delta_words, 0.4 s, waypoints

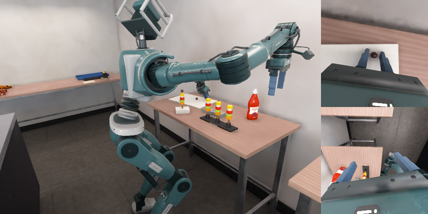R 445 211 723, 0 100 0, -69 0 -72, 110. L 366 489 1514, 45 87 22, 45 0 -89, 31. Base. Camera 518, -2 34 94, 100 6 0

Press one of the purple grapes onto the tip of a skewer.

L close 7 B500500500
